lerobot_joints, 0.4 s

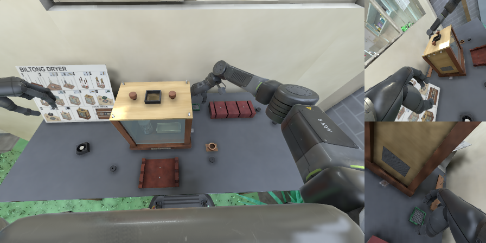R joints 76 21 -89 47 118 -62 -76, 580 -98 56, 0 0 -100, 0 100 0, 60, tips 15 9 124, 24 84 125, 6 84 125, -10 40 66, -21 39 59. L joints 64 98 -59 96 136 -66 -64, 379 449 279, 12 -17 -98, -56 80 -20, 40, tips 15 -19 124, 24 -74 126, 6 -74 125, -10 -40 66, -22 -39 60. Torso joints 280. Base. Head -2 54. Camera 89 0 617, 55 -2 -84, -3 -100 0
{"right_j1.pos": 76.1, "right_j2.pos": 20.9, "right_j3.pos": -88.5, "right_j4.pos": 47.4, "right_j5.pos": 118.2, "right_j6.pos": -62.4, "right_j7.pos": -76.2, "right_grip.pos": 62, "right_thumb_x.pos": 15.1, "right_thumb_y.pos": 9.3, "right_thumb_z.pos": 124.5, "right_index_x.pos": 23.8, "right_index_y.pos": 84.0, "right_index_z.pos": 125.4, "right_middle_x.pos": 6.2, "right_middle_y.pos": 84.2, "right_middle_z.pos": 125.4, "right_ring_x.pos": -10.5, "right_ring_y.pos": 40.1, "right_ring_z.pos": 66.0, "right_little_x.pos": -21.0, "right_little_y.pos": 39.2, "right_little_z.pos": 59.5, "left_j1.pos": 64.0, "left_j2.pos": 97.7, "left_j3.pos": -59.3, "left_j4.pos": 96.2, "left_j5.pos": 136.5, "left_j6.pos": -65.7, "left_j7.pos": -64.4, "left_grip.pos": 41, "left_thumb_x.pos": 15.3, "left_thumb_y.pos": -19.4, "left_thumb_z.pos": 124.4, "left_index_x.pos": 23.9, "left_index_y.pos": -74.2, "left_index_z.pos": 125.9, "left_middle_x.pos": 6.2, "left_middle_y.pos": -73.9, "left_middle_z.pos": 125.2, "left_ring_x.pos": -10.0, "left_ring_y.pos": -39.9, "left_ring_z.pos": 66.2, "left_little_x.pos": -21.6, "left_little_y.pos": -39.3, "left_little_z.pos": 59.7, "t1.pos": 279.6, "forward.pos": 0.0, "left.pos": 0.0, "turn_left.pos": 0.0, "pan.pos": -1.9, "tilt.pos": 53.9}

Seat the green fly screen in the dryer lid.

{"right_j1.pos": 75.9, "right_j2.pos": 20.8, "right_j3.pos": -89.2, "right_j4.pos": 47.2, "right_j5.pos": 118.7, "right_j6.pos": -61.8, "right_j7.pos": -76.6, "right_grip.pos": 62, "right_thumb_x.pos": 14.4, "right_thumb_y.pos": 9.2, "right_thumb_z.pos": 124.5, "right_index_x.pos": 23.8, "right_index_y.pos": 83.6, "right_index_z.pos": 125.4, "right_middle_x.pos": 6.2, "right_middle_y.pos": 84.3, "right_middle_z.pos": 125.4, "right_ring_x.pos": -10.6, "right_ring_y.pos": 40.1, "right_ring_z.pos": 65.6, "right_little_x.pos": -21.2, "right_little_y.pos": 39.4, "right_little_z.pos": 59.5, "left_j1.pos": 64.0, "left_j2.pos": 97.7, "left_j3.pos": -59.2, "left_j4.pos": 96.2, "left_j5.pos": 136.5, "left_j6.pos": -65.8, "left_j7.pos": -64.3, "left_grip.pos": 41, "left_thumb_x.pos": 15.3, "left_thumb_y.pos": -19.6, "left_thumb_z.pos": 124.4, "left_index_x.pos": 23.8, "left_index_y.pos": -74.3, "left_index_z.pos": 125.9, "left_middle_x.pos": 6.1, "left_middle_y.pos": -73.6, "left_middle_z.pos": 125.2, "left_ring_x.pos": -10.0, "left_ring_y.pos": -39.8, "left_ring_z.pos": 66.2, "left_little_x.pos": -21.4, "left_little_y.pos": -39.3, "left_little_z.pos": 59.8, "t1.pos": 278.8, "forward.pos": 0.0, "left.pos": 0.0, "turn_left.pos": 0.0, "pan.pos": -2.0, "tilt.pos": 53.9}
